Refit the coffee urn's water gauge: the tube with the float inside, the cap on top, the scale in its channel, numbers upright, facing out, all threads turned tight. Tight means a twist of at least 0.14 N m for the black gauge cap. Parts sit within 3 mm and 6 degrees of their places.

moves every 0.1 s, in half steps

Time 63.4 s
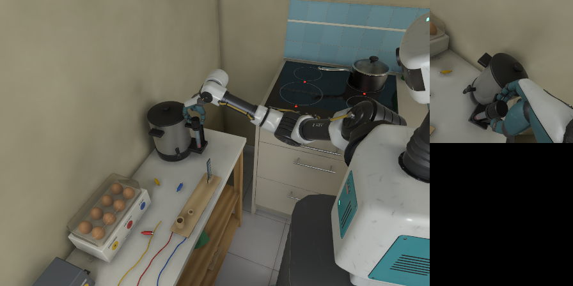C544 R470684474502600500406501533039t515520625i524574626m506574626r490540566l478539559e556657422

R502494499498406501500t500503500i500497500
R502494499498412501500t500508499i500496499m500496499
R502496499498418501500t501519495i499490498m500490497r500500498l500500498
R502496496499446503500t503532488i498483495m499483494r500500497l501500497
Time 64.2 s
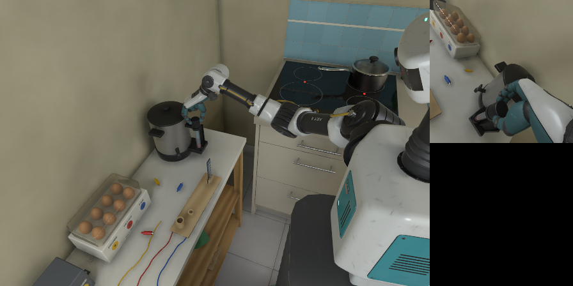C544 R470684474501600500400501508028t514527624i524568625m506570625r490540561l479540555e554650426

R500496496501596502500t503519495i499491498m499489497r500500497l500500498
R500496496501602502500t503515496i499493498m500491497l500501498
R500496496502606499500t503513497i499494499m500492498r500501497l500501498
R501496497501614497500t503511497i499495499m500493498l500501498
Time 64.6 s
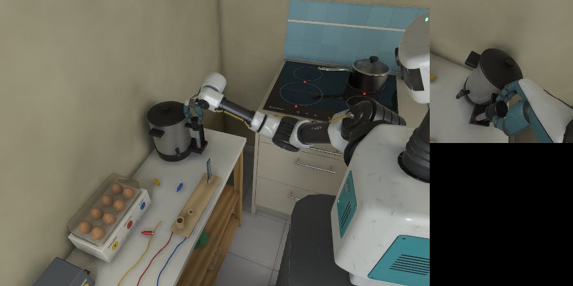C544 R470684474500600499429501570029t514526624i524569625m507571625r490541558l479541553e554659418

R501496497501618497500t503510498l500501498
R501496497502620499500r499501499
R501496497502618499500t502511497i499494498m499492497
R501496497502610499500r499501499
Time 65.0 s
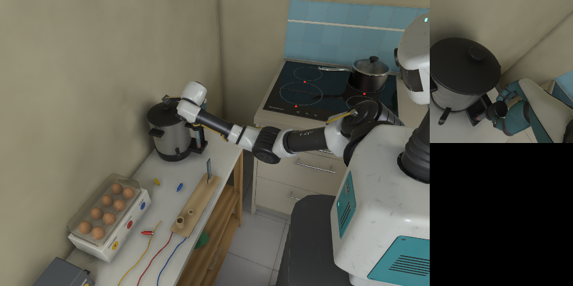C544 R469684474499600499502501600029t516526624i524569625m506570625r490542557l478542551e536659406

R501496497501602497500t501509498i499495499m500494498
R502494496501586497500t500503500i500499500m500498500
R504494495501570497500t500499500i500502500m501502500r500500501
R506494494502528499500t500497500i500504500m500504500
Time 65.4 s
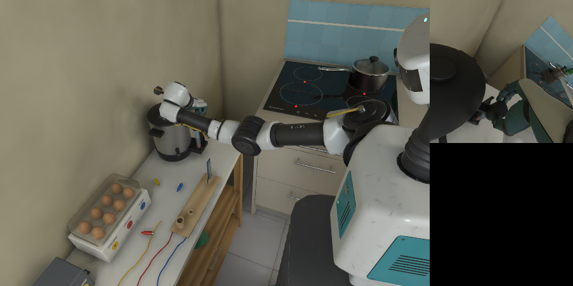C544 R469684475500600500554500584032t515524624i524571625m507572625r490542557l478542551e520645403

R506494494500480500500t500494500i500505500m500505500r500499501l500500501
R507498496500440500500i500505500m500504500r500500502l500498504
R506496499500418500500i500502500m500501500r500499506l500499503
R505496497500402500500l501498505
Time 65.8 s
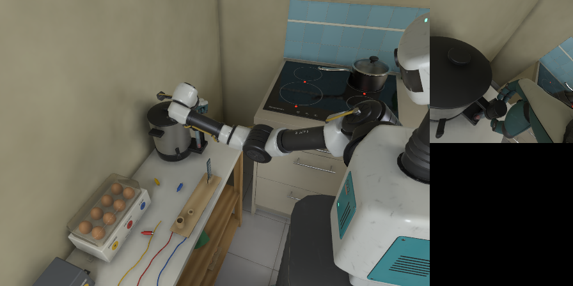C544 R470684474500600499514501599042t515519624i524576625m506576625r490541561l478540554e528654404

R503494498500394500500r500500503l501500503
R501496497500386500500r500500502l500500503
R501496497500382500500r500500502l500500502
R501496497501382502500r500500502l501499502
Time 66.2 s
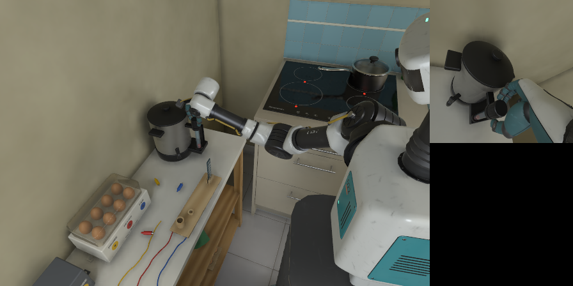C544 R470684474501600500439501580042t515519624i524575625m506575625r490540564l478540558e547661412

R502494496499388503500r500500502l501500501
R502494496498394501500t500503500i500497500m500497500l501500501
R502494499498400501500t500505500i499498500
R502496499498406501500t500502500i500498500
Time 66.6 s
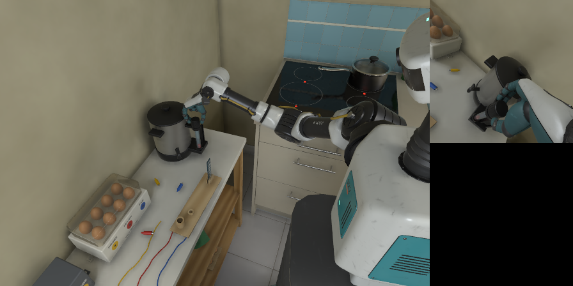C544 R470684474501600501402501519037t515522624i524573625m506573625r490540566l479539559e556655423

R502496499498410501500t500506499i500498500m500497499
R502496499498418501500t501518495i499491498m500491497r500500498l500500498
R501494497499432503500t503531489i498485496m499485494r500500497
R501494495501460502500t503534486i498483495m499483493l500500497
